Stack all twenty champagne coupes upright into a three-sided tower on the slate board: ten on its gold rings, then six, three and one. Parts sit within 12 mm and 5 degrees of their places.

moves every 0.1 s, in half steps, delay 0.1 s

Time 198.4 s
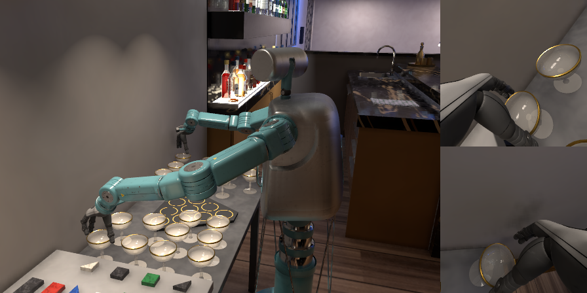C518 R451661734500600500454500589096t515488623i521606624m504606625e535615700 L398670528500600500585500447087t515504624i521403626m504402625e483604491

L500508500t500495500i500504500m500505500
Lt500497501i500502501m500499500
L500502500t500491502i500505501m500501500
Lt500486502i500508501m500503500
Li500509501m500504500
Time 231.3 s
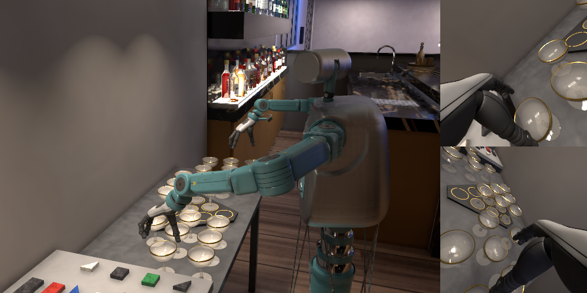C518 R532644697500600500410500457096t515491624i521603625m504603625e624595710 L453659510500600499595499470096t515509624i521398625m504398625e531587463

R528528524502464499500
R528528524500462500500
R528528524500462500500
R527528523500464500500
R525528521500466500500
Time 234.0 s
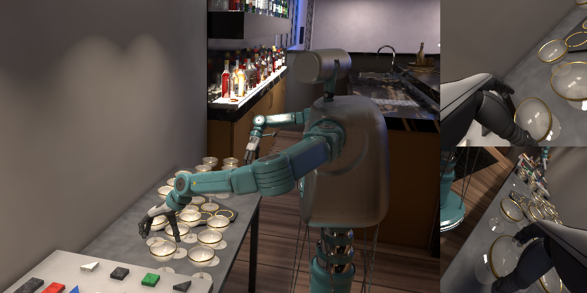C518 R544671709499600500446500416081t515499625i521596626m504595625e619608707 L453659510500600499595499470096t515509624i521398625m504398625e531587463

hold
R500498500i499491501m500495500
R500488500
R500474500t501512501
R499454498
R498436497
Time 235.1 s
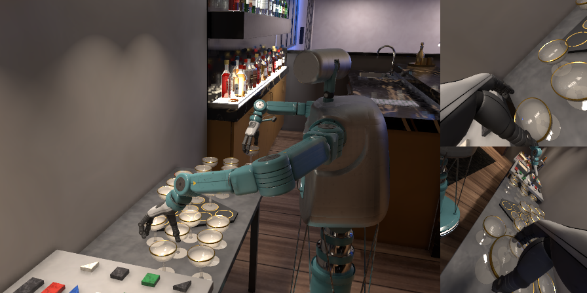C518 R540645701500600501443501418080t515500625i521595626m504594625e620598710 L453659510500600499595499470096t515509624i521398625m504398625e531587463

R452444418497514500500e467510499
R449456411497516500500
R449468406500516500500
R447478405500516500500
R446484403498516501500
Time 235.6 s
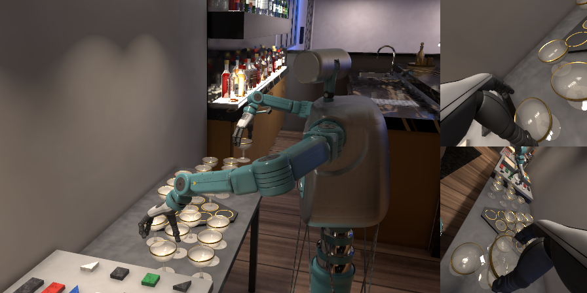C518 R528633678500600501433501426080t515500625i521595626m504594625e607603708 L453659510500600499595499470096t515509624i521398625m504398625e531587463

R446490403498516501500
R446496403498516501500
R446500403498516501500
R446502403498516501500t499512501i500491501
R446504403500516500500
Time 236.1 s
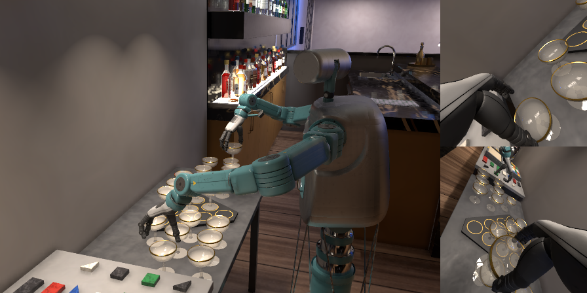C518 R513632653500600501422501437080t515500625i521595626m504594625e586610700 L453659510500600499595499470096t515509624i521398625m504398625e531587463

R446504403500516500500
R446504403498516501500
R446504403500516503500
R447504405501516502500
R447506405500516500500
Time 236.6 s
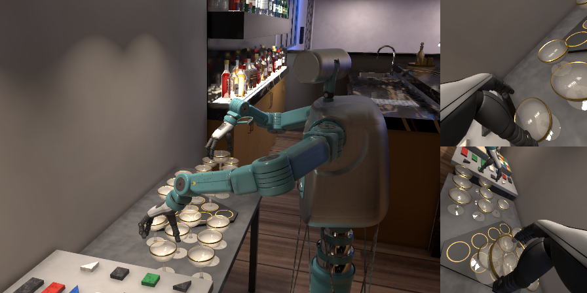C518 R498633627500600501414501449080t514500625i521595626m504594625e564613683 L453659510500600499595499470096t515509624i521398625m504398625e531587463

R447514405498516501500
R451524409498514501500
R460538425500512500500t501513501
R469552444501510502500
R481570467500508503500
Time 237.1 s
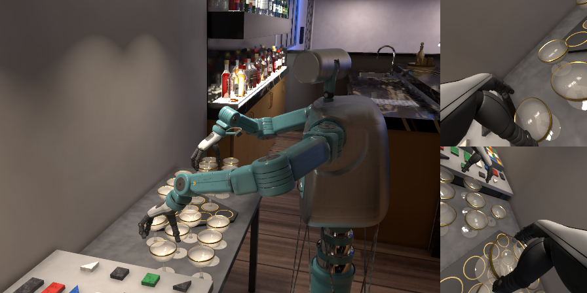C518 R486639604501600501408501461080t514500625i521595626m504594625e552615664 L453660510500600499595499470096t515509624i521398625m504398625e531587463

R491580484498506501500e511532485
R498578494500504500500e514530495
R499568498
R500552500
R501532502
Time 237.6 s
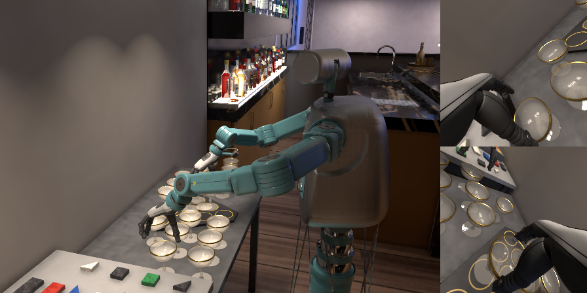C518 R484659600500600501406501465079t514500625i521595626m504593625e555623661 L453660510500600499595499470096t515509624i521398625m504398625e531588463

R501514502
hold
R500500500t502512501
hold
R501502502 L500502500
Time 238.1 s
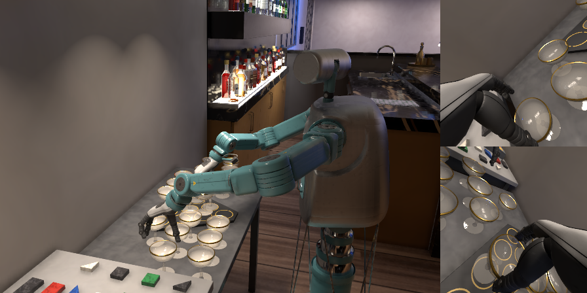C518 R484661600500600501406500465079t515500625i521595626m504593625e556624661 L453659510500600499595499470096t515509624i521398625m504398625e531588463

R499512506501502502500 L503516498
R498522507502502503500 L504532495500498500500
R499526506502500503500 L504540495
R499522506502500503500 L503542498t500496500i500503500m500503500
R500516503 L502536499t500494500i500506500m500508500
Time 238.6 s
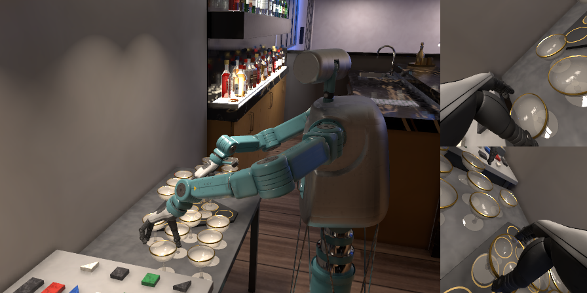C518 R484666601498600502406499465079t516500625i521595626m504593625e558626661 L453666510500600499596499470096t515509624i521398625m504398625e530590464

R500510500t500509501i499493501m500498500 L500526500t500494500m500505500
R500506500t500503500i500498500m500499500 L500516500t500495500i500505500m500505500
Rt500499500i500501500m500501500 L500508500t500498500i500501500m500501500
R500502500t500499500i500501500m500502500 L500504500t500493501i500504501m500502500
Rt500499500i500502500m500502500 Lt500488501i500507501m500503500
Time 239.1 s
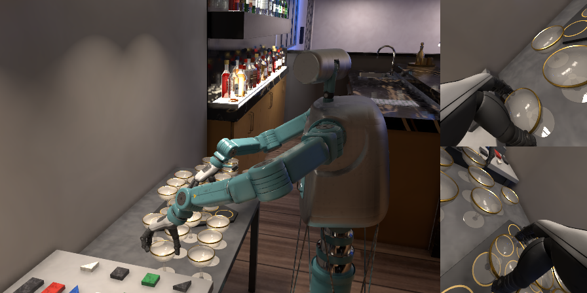C518 R484668602498600503406499466082t515498624i521596625m504594625e558627661 L453671510500600499596499470083t516503624i521403625m504405625e530591465

Rt500498500i500502500m500503500 Lt500486501i500509501m500504500
Rt500494500i500504500m500507500 Li500510501
Rt500494500i500505500m500507500 Lt500486501i499512501m500505500
Ri500503500
Lt501486501
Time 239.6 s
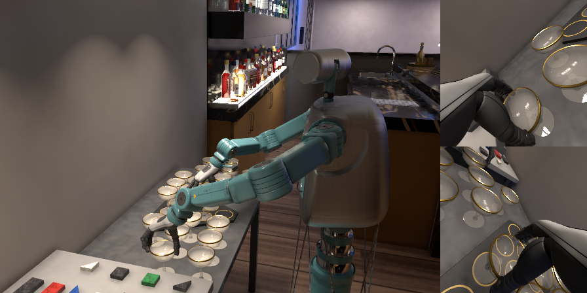C518 R483668602498600503406499466095t515492624i522603625m504602625e558627661 L453671510500600499596499470079t515500624i521405625m504407625e530591465

R500494500 L500496500
R500482500t500499500 L500484500
R500472500 L500464500
R501464502 L500446503
R507464510499500498500 L500426507
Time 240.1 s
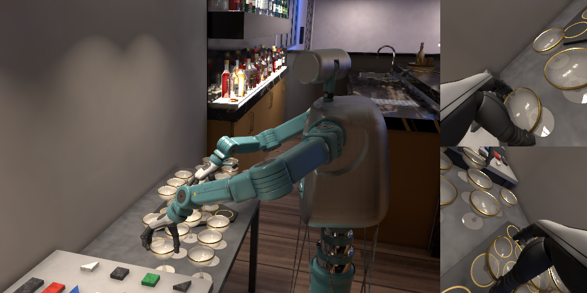C518 R484664602498600503406499466096t515491624i522603625m504602625e557625662 L453666509500600499596499471079t515500624i521405625m504407625e531589463

R515470521 L501410514
R527478537499498498500 L502404530e502470499
R542484554499494498500 L504410546500498500500
R554488570499486498500 L505424564
R561494579499480498500 L505444578
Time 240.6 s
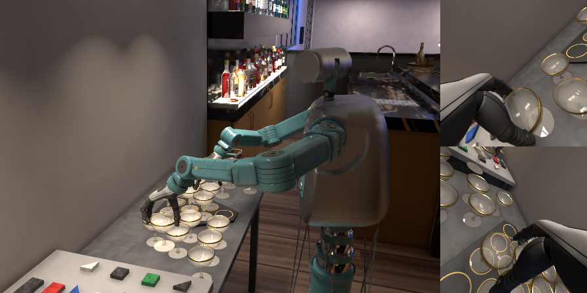C518 R491657611498600502407499463096t515491624i522603625m504602625e564623674 L454644517500600499596500471079t515500624i521405625m504407625e531583463

R564494584499474498500e565486592 L506464592500498500500
R565496586498472497500 L507482604500496500500e449486552
R565498586498472497500 L508496608e448482561
R565498586499472498500 L508500608500498500500
R568500586500472500500 L509506607
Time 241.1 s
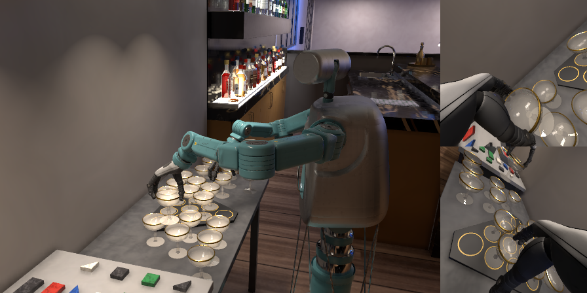C518 R508656633499600500419499442096t515491624i522603625m504602625e584618696 L456637543500600499596499473079t515500624i521405625m504407625e518580478

R565502586502472499500 L510508609500498500500
R564504587502472499500 L509508610
R565504586499470498500 L508510608501498502500e463500589
R564504584499472498500 L508518606501498502500e469504592
R562508581500476500500 L507530601500498500500e476514592
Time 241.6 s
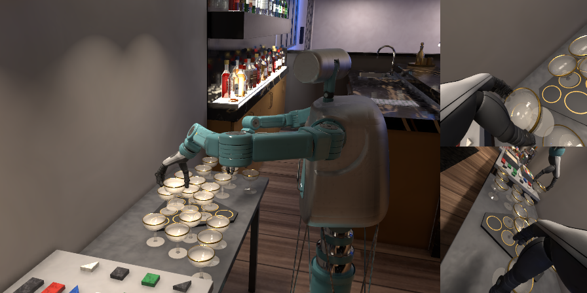C518 R526657656499600500437499422096t515491624i522603625m504602625e606608707 L458640573500600499597500475079t515500624i521405625m504407625e507581501

R555510571502482499500 L508548588500498500500e482526587
R545510558502490499500 L506560572e490532572
R534510542500494500500 L504568549
R521512525 L501564529
R508512511 L501554514
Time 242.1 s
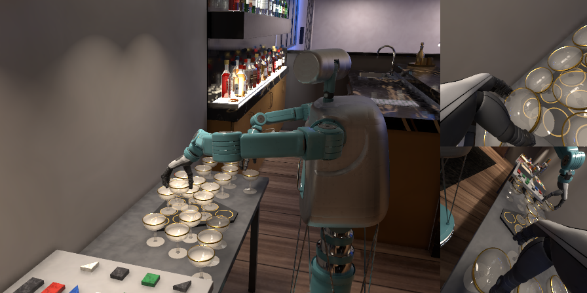C518 R538659672499600500447499415096t515491624i522603625m504602625e618601709 L459654592500600498597499476079t515500624i521405625m504407625e504590519

R502506503 L501538504
L501522502500498500500
hold
hold
R500500500 L499498498
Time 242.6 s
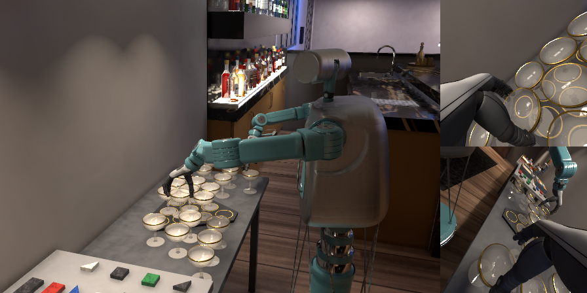C518 R539660673499600500447499415096t515491624i522603625m504602625e618601709 L460662593500600498597499477079t515500624i521405625m504407625e505593520

hold
hold
hold
L498498501
hold
hold
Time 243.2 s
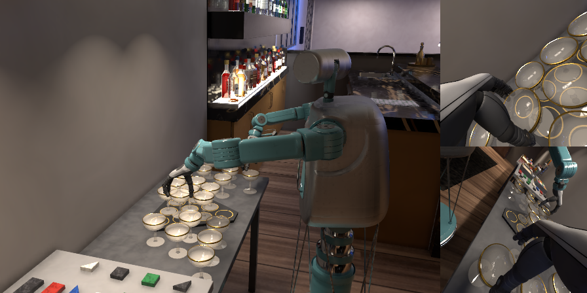C518 R539660673499600500447499415096t515491624i522603625m504602625e618601709 L459661593500600499597499477079t515500624i521405625m504407625e505593520

hold
R500516500 L501510502
R500530500 L502520503
R500538500 L502524503
R502538499t500503500i500499500m501498500 L502520503
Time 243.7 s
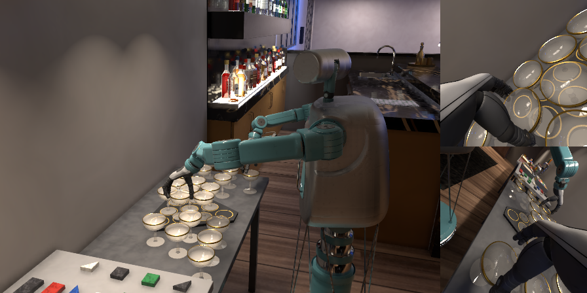C518 R539666673499600500447499415096t515491624i522603625m504602625e617603709 L460665594500600499597499477079t515500624i521405625m504407625e505595521

R502532499t500506500i500493500m501492500 L503514500
R500524500502500499500i500490500m500490500 L501510502t500489501i500508501m500503500
R500516500i500496500m500495500 L500506500t500496500i500503500m500501500
Rt500498500i500501500m500501500 L500504500t500501500i500499500m500499500
R501504502t500502501i499498501m501500500 Lt500501500i500499500m500498500
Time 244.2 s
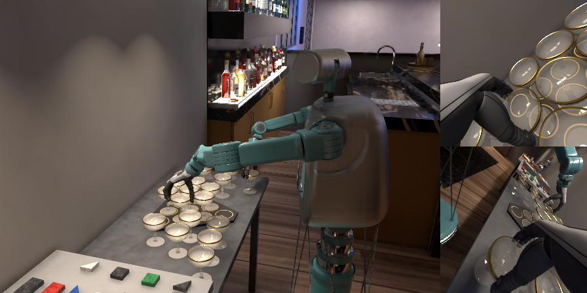C518 R539671673500600500447500415085t515495625i522596626m504595625e616606708 L460667594500600499597499477081t515502624i521404625m504407625e505597522

Rt500508502i499494501m500497500 Lt500501500i500498500m500498500
Rt500514502i499490501m500494500 Lt500502500i500498500m500497500
Lt500505500i500495500m500494500
Rt500511501 Lm500494500
Li500499500
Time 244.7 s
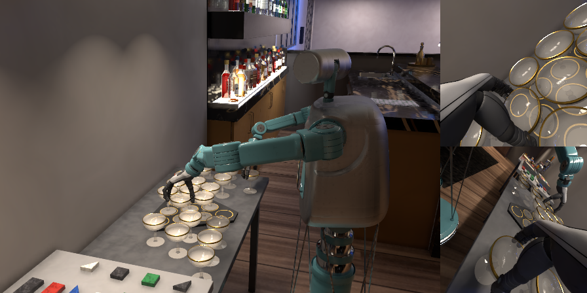C518 R539671673500600500447500415081t515497625i521594626m504594625e616606708 L460668594500600499597499477093t515507624i521398625m504400625e505597522

R500498500 L500498500
R500488500 L500490500e499488498
R499476498 L500478500e498482497
R497466492 L500466500e498478491
R493460483 L499460496502500499500t500502500i500499500m500498500e497478490
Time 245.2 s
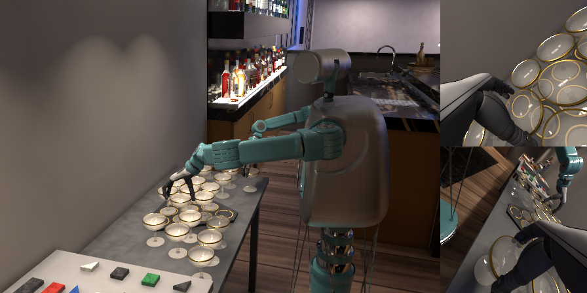C518 R538667672500600500447500415081t515498625i521594626m504594625e617604709 L460663594500600499597500477094t515507624i521399625m504399625e505594521

R481458464500498500500 L492462486e499478478
R472462441500496500500 L484470472t500501500i500499500e499482471
R462470421498492501500 L473480453500502500500e501486457
R457474410498490501500 L463486436501504502500e504490448
R453478403500488500500 L455494422500506500500e508494440
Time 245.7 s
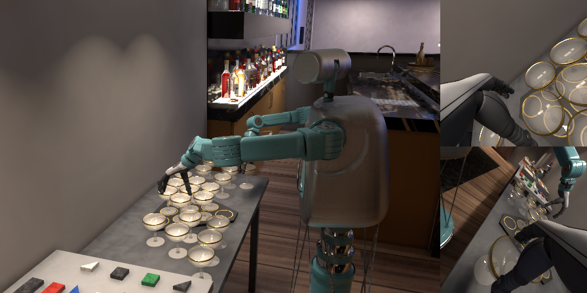C518 R530658656499600500451500413081t515498625i521594626m504594625e605609706 L454656584500600500597500476096t515509624i521397625m504397625e505589512

R454484400500486500500 L450502415500506500500e511498440
R452490401500486500500 L449508413502506499500e511500445
R453490403500488500500 L452508418502506499500e512502452
R455492402498488501500 L462510431e510504466
R452494401498486501500 L471514447500502500500
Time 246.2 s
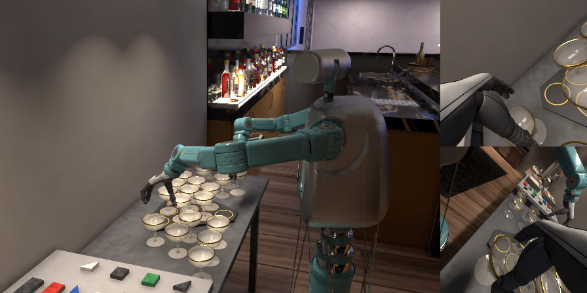C518 R518655629500600500462500408081t515498625i521594626m504594625e581617695 L442658563501600500596499471096t515509624i521397625m504397625e508590499

R455502404500488500500 L481518467
R457508410500490500500 L490518483
R466516426498492501500 L495510494
R474522445
R484524467e482504476
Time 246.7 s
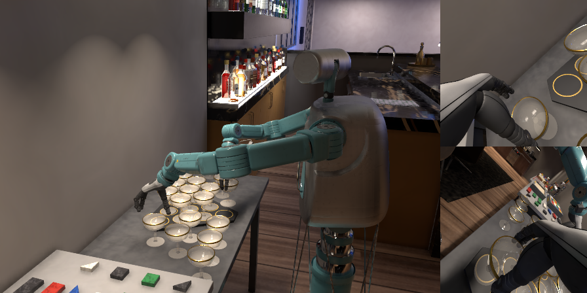C518 R508658608500600500470500405081t515498625i521594626m504594625e565621679 L439661558501600500595499470096t515509624i521397625m504397625e508591497

R492522486e495502489
R498512497t499510502i500492501
hold
hold
R501500502
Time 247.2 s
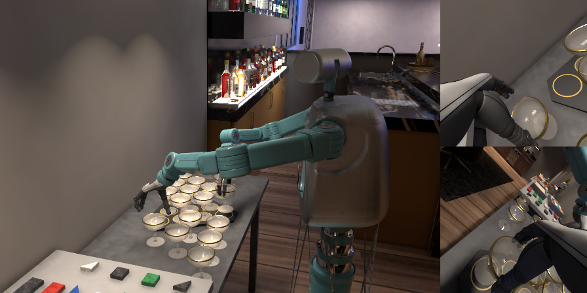C518 R507661606499600500470499405082t514497625i521594626m504594625e564621677 L439661558501600500596499470096t515509624i521397625m504397625e508591498

hold
R500500500500498500500
R500504500 L500508500
R498514501 L500522500
R498522501503500500500 L500532500
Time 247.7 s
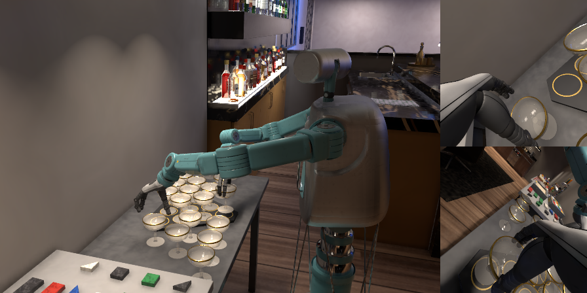C518 R507663606499600500471499404082t514497625i521594626m504594625e564622677 L439663558501600500595499470096t515509624i521397625m504397625e508592498

R498522501 L498536501
R500518500 L500534500t500494501i500507501m500505500
R500512500 L500526500m500511500
R500506500t500506501i500496500m500498500 L500518500t500495500i500505500m500505500
R500504500t499500500i500499500m500499500 L500512500t500497500i500499500m500505500
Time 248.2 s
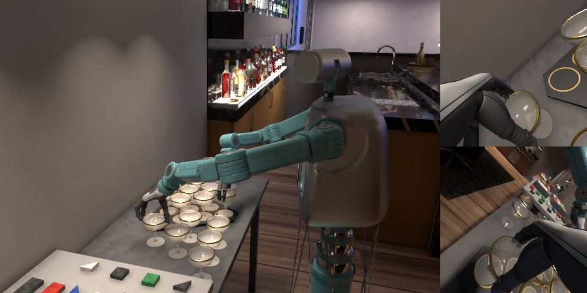C518 R507667606499600501471500404082t514496625i521594626m504594625e565623676 L439671558501600500595499470085t515504625i521404626m504405625e508596500

Rt500499500i500501500m500501500 Lt500499500i500499500m500501500
Rt500499500i500502500m500502500 Lt500495501i500504501m500503500
Rt500499500i500502500m500503500 Lt500489502i500508501m500504500
Rt500498500i500503501m500503500 Lt500488502i500508501
Lt500488501m501505500
